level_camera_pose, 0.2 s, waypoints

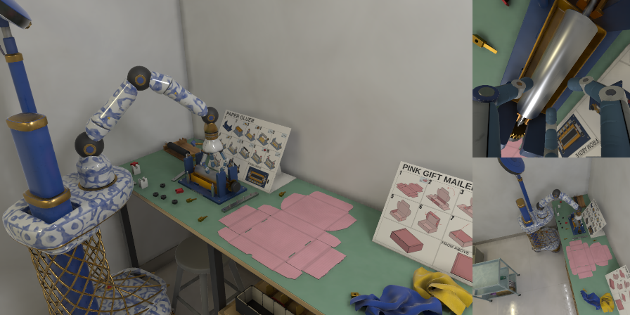R -145 818 1632, 0 100 0, 73 0 68, 56, tips 0 -38 145, 31 18 145, -30 17 145. Base. Camera 915, -2 43 90, 100 6 0
R464704658500600500573500568056t500500500i500500500m500500500 B500500500

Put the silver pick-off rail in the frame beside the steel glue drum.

R464702658499600500573501568077t500491501i510506501m489506501
